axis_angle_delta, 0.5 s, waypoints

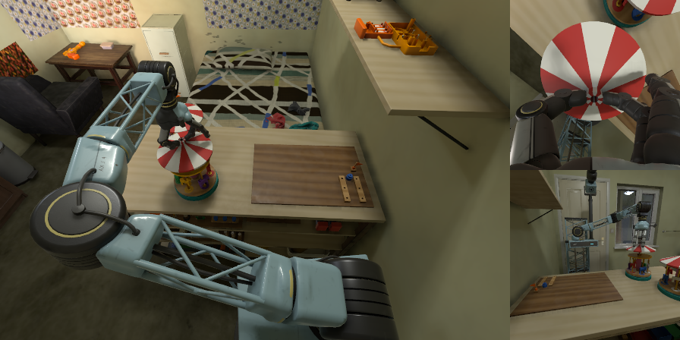R 651 433 282, 2 0 -100, 64 -77 1, 21, tips 0 -24 157, 30 95 176, 0 20 159, -30 95 176. Camera 15 198 898, 61 -5 -79, -8 -100 0

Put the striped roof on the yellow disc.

position: 0.0 0.0 -3.6; rotation: -0.95 0.22 -0.21 0.8; gripper: 0.6; thumb: 0.0 1.7 -0.9; index: 0.0 0.1 -0.1; middle: 0.0 -2.8 -1.7; ring: 0.0 0.0 0.0
